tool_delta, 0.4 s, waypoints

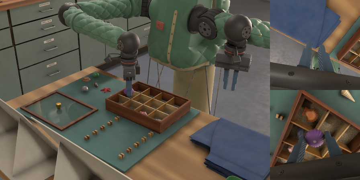R -26 724 1338, 0 100 1, -6 -1 100, 42. L 328 591 1123, 0 100 0, -92 0 40, 16. Base. Camera 822, 0 48 88, 100 0 0

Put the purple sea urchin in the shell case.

R357412499500500497497 L500500500500500500500 B500500500
